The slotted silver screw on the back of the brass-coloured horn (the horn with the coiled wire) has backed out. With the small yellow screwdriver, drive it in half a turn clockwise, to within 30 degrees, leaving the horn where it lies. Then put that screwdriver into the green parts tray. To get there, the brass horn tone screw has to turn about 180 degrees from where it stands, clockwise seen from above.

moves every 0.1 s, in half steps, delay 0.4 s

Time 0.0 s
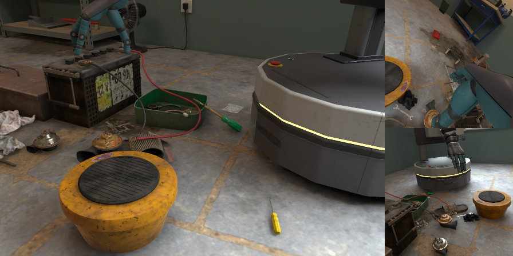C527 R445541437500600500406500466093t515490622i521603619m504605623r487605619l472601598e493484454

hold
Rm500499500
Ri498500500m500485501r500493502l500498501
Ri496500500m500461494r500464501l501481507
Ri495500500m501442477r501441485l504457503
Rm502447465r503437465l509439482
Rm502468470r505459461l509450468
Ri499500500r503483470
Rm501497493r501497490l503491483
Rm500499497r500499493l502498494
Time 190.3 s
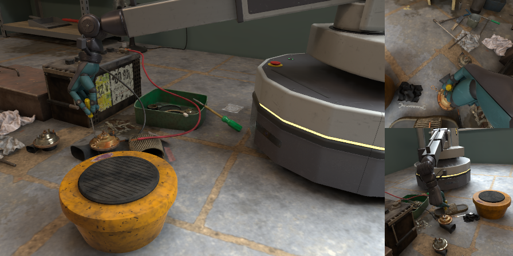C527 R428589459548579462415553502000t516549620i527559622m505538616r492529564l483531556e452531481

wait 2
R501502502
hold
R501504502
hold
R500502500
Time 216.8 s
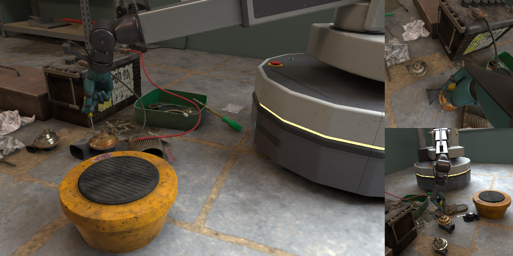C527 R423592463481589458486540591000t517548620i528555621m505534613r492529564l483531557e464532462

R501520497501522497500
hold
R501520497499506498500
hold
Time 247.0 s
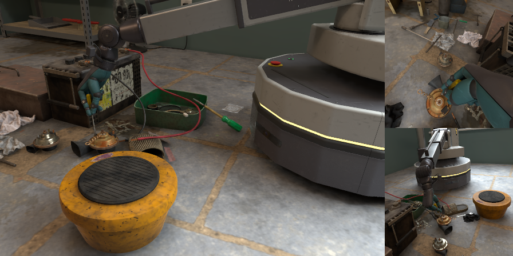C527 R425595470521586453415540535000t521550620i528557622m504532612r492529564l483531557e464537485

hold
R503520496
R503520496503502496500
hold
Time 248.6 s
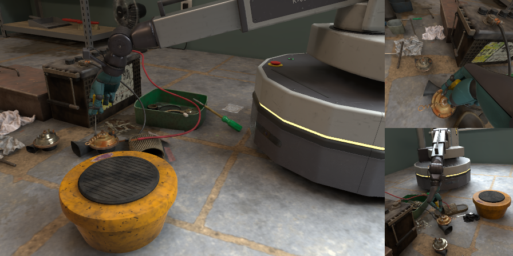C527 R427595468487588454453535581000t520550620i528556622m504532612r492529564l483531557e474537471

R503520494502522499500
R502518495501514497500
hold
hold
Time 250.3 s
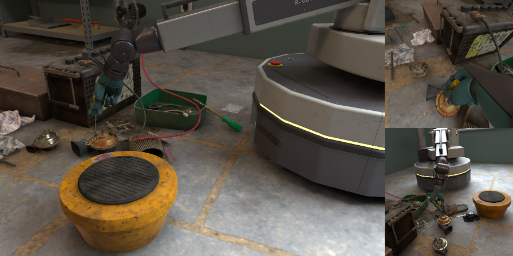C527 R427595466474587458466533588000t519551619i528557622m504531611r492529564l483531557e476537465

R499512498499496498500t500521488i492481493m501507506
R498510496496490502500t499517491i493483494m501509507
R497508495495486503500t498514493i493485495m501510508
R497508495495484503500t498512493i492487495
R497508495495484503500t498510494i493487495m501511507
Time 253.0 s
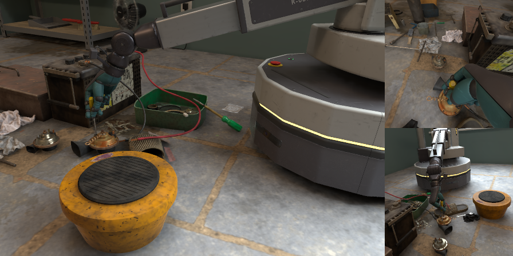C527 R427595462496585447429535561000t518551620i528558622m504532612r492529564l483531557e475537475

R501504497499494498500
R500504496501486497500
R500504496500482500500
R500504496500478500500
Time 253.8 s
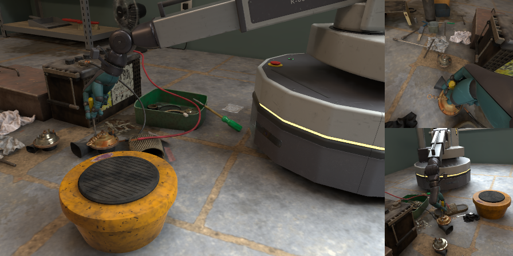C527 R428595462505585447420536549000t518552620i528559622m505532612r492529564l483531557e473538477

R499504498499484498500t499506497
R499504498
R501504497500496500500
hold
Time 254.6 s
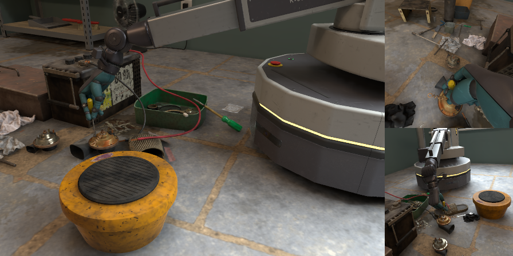C527 R428595461518585450411535529000t518552620i527560622m505532612r492529564l483531557e469538480

R499504498500480500500
R499504498500474500500
R500502500497472499500
R500502500497472499500
R500504500498472501500
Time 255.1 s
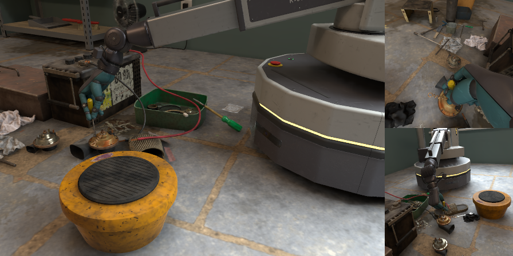C527 R428595461519585450410536527000t518552620i527560622m505532612r492529564l483531557e469538481

R500504500500476500500
R500502500499484498500
R500502500499492498500t498506497
hold
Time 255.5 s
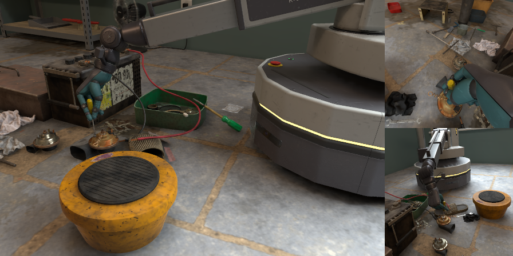C527 R428595461529584455407536507000t518552620i527560622m505532612r492529564l483531557e465538484

hold
R497502499500512500500
R497502499500524500500t498505498m501511508
R498502501500528500500t498504498i496488497
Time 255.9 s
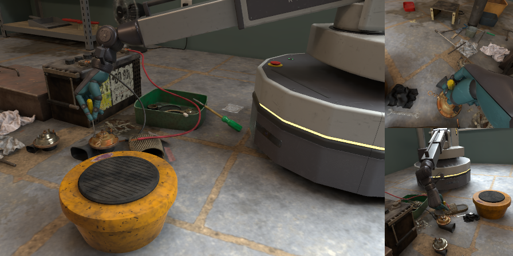C527 R429595461534584458407536496000t518551620i527560622m505532612r492529564l483531557e462538485

R498502501500526500500
R497502499500524500500m502510506
R498500501500520500500t498504498i496489497m502509506
R498496501500514500500
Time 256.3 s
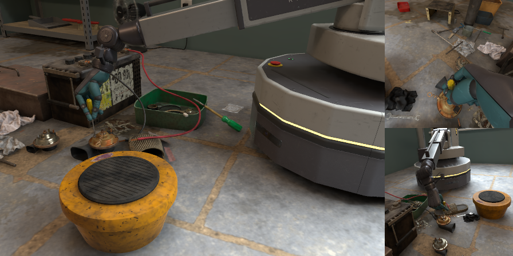C527 R428595461530584456407536504000t518551620i527560622m505532612r492529564l483531557e464538485

R498492501
R498484501500502500500
R500476500
R500468500
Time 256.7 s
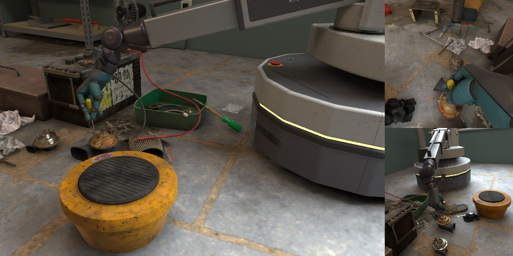C527 R427595461523584451408536519000t518550620i527560622m503533613r492529564l483531557e467538482

R500462500
R500462500
R500468500
R499482498
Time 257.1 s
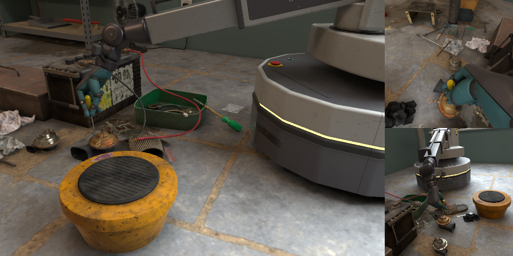C527 R427592461520584450409536523000t518550620i527560622m503533613r492529564l483531557e468535482

R499494498
R500500500
Rt497503498
R502498504
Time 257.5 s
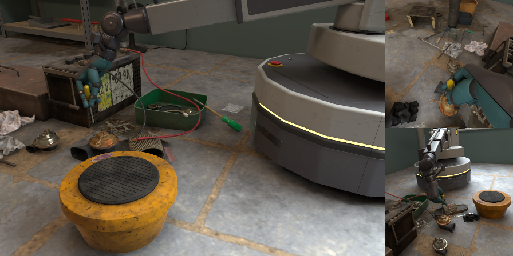C527 R427584461520584450409536523000t518550620i527560622m503533613r492529564l483531557e468529482

R512490514506500503500
R526478529513500507500
R545464547519500510500
R557454561523498513500
R562452567527498513500
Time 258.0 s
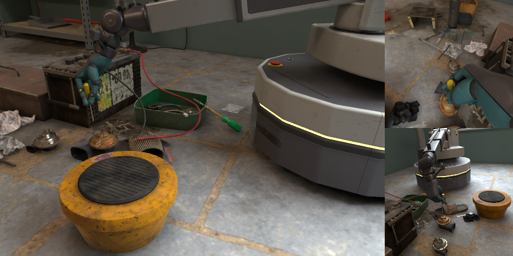C527 R427583461521584450409536523000t518550620i527560622m503533613r492529564l483531557e468528482

R563456569529500512500
R563462573528500510500
R561470577527500508500
R558480580528502506500
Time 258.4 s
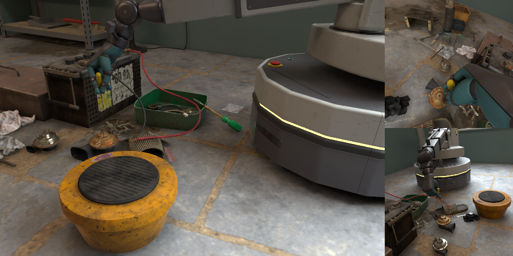C527 R436576471514591461407526526000t518550620i527560622m503532613r492529564l483531557e480521485

R555492584527502504500
R552504586527502499500
R549514589526504498500
R545522589523506497500
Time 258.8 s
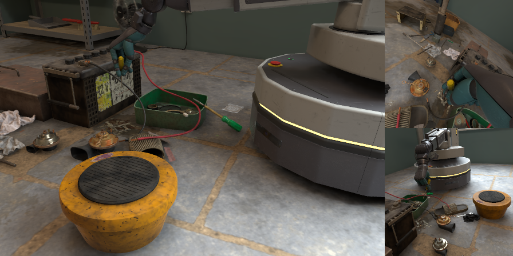C527 R449568488506598480405512530000t518550620i527560622m503532613r492529564l483531557e498513490

R544528588522504495500
R541534587523504492500
R539538588521504489500
R537544587519506488500t497503499m502509506
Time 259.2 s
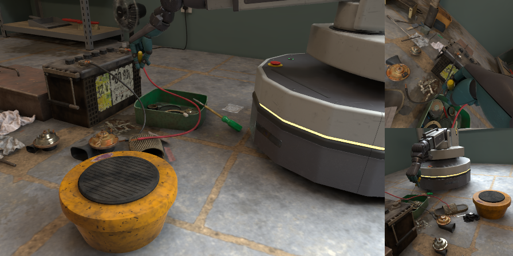C527 R460568507504600499406504534000t518550620i527559622m503532613r492529564l483531557e509514497

R536550582517504489500
R530548570515504490500
R523544558512502489500
R516536544509502491500
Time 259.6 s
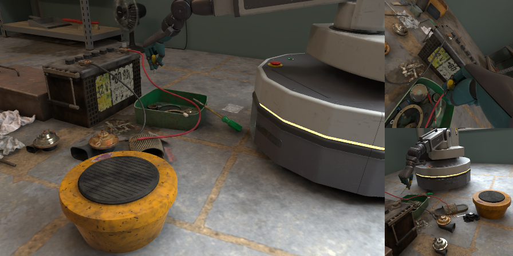C527 R469575526509599514407503537000t518550620i527559622m503532613r492529564l483531557e515519505

R511528530506502495500
R506514515
Rt498501499i496490497m502511507r499500500l501500501
Rl501500503
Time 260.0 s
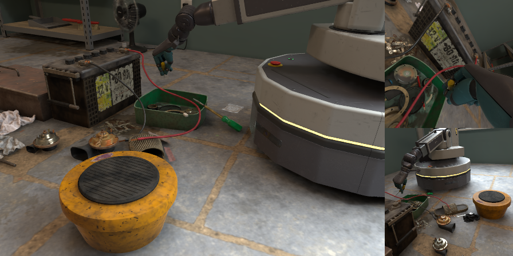C527 R476585542517596523408506540000t518550620i527559622m504532613r492529564l483531557e517527514

Rr499500501
R500504500m502511507r500500501l501500503
R498518501
R495534503499502498500
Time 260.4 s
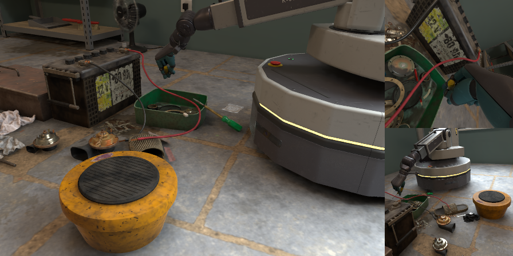C527 R478588546519595525409507541000t518550621i527559622m504533613r492529564l483531557e517530516

R493556504497502499500
R495572503496502500500
R496578502
R497578499t498503499m501510506
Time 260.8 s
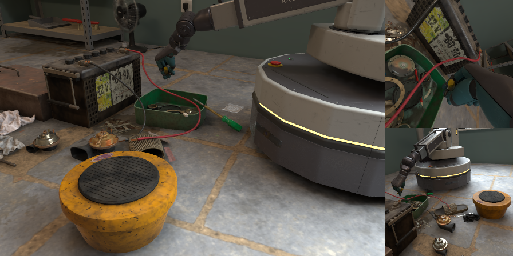C527 R477590546519595525409507541000t518549620i527560622m504533613r492529566l483531559e517532516

R499566498r499500498l501500500
R500546500t499504499i496489497m501509506r499500497
R500524500l500500499
Rt498501499i496490497m501511507
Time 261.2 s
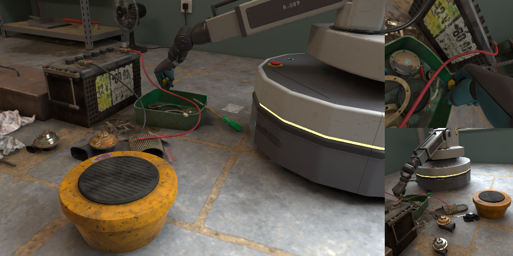C527 R476604547520595523410509542000t518549620i527560622m504533613r492529566l483531559e514543518

Rr500501499l501500501
Rr500501501l501500502
Rt498500500l501500503
R500504500
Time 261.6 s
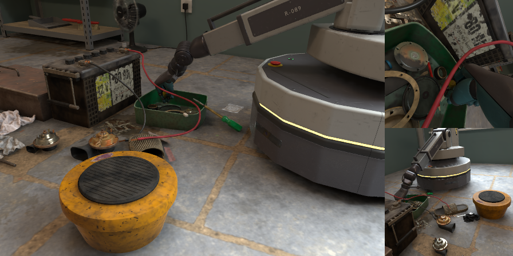C527 R476614546520595523410509542000t518550621i527560622m504533613r492529565l483531558e513552518

R500508500
R500510500t498502499
R500512500
R500512500t498500500m501511507r500500501l501501502
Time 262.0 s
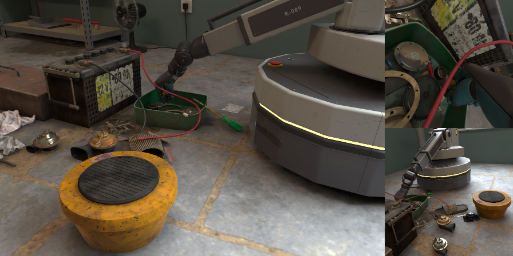C527 R476614546520595523410509542000t518550620i527560622m504534614r492530566l482531559e513552518

R500512500l501501503
Rt498501499m501510506
R500496500l501500501
Rr499500498
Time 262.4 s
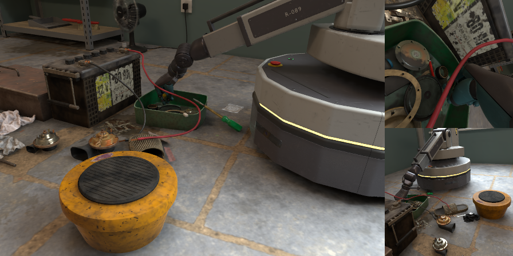C527 R476616546520595523410509542000t517550620i527560622m504534614r492530567l482531560e513554518

Rl501500500
Rt498501500l501500500
hold
hold
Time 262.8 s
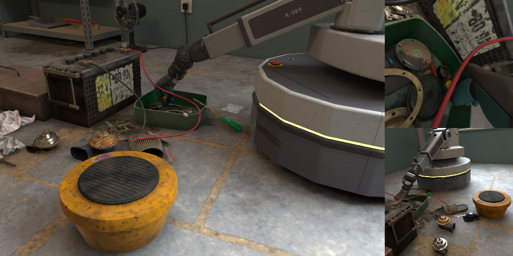C527 R476617546520595523410509542000t517550620i527560622m505534614r492530569l483531562e513555518

Rt498500500i497491498m500506504
Rt498489503i499502500m500502500r500500499
Rt497468506i498520501m500501493r500500502l500500502
Rt497457505i493533499m500498481r500500503l501500504
Rt497451500i491536496m501502477l501500505
Rt500468498i494523496m501501482r500501503l501500506
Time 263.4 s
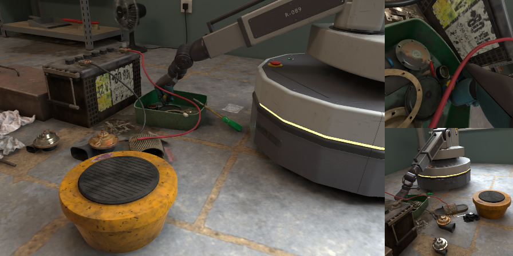C527 R476617546520595523410509542000t517550620i527561622m505534614r492530568l483531561e513554518

Rt500479496i494513496m500503493r500501503
Rt500489497m500502498r499501503l500501502
Rt500494498m500502498r499501503l500501502
R500494500m500501497r499501503l500501502
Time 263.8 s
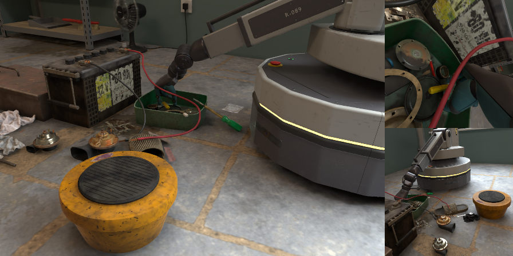C527 R476617546520595523410509542035t515512626i522590623m506533597r492530571l482530564e513554518

R499482503
R500466504l500501502
R501450506
R499434507l500501502
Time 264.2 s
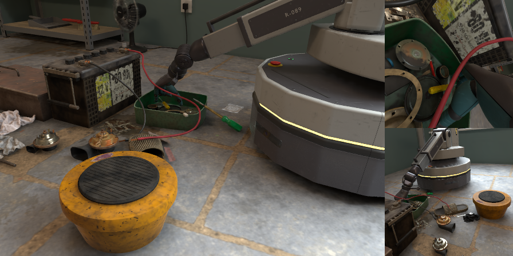C527 R476617546520595523410509542064t515491622i516603619m506536589r491531575l482531567e513554518

R499420507r500499500
R500410504
R502410499
R500408496
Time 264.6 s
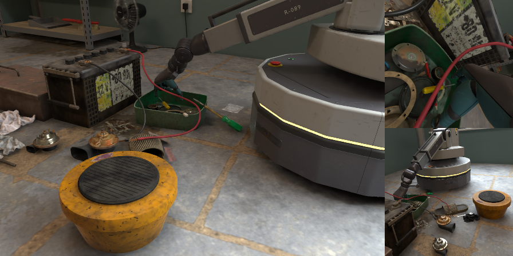C527 R476612547520595523410509542065t515490622i516603619m506536587r491532578l482531569e514548519

R499408494
R500410496
R500408496
R500418496
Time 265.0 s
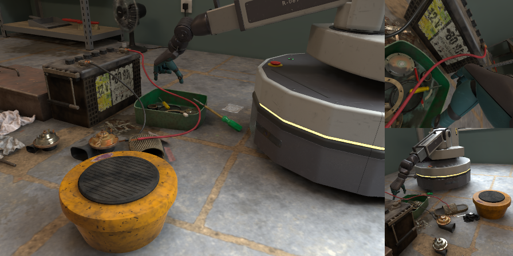C527 R476592548519595523410508542065t515490622i516603619m506536587r491531578l481532570e515533519

R498438496
R498458496
R499480498
hold
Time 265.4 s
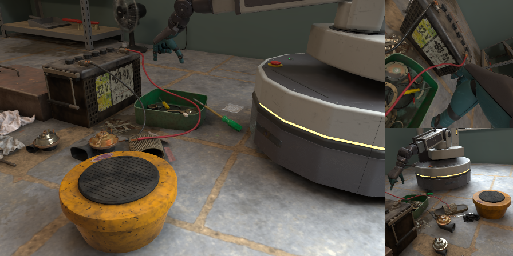C527 R476571547520595523410508542065t515490622i516603619m506536587r491531578l481532570e516516518

hold
hold
hold
hold
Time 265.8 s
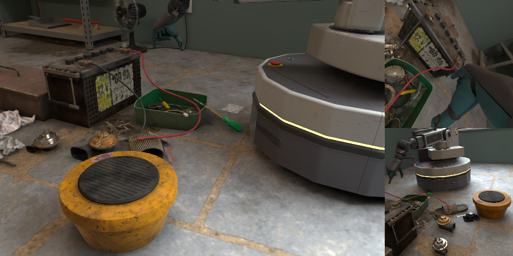C527 R476562546520595523410509542065t515490622i516603619m506536587r491531578l481532570e516508517

hold
hold
hold
hold
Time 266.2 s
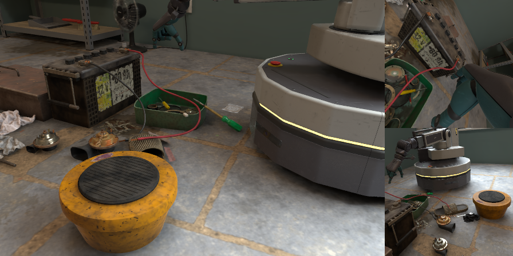C527 R476562546520595523410509542065t515490622i516603619m506536587r491531578l481532570e516508517

hold
hold
hold
hold
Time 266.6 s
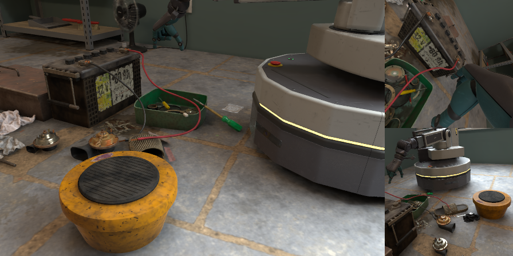C527 R476562546520595523410509542065t515490622i516603619m506536587r491531578l481532570e516508517

done
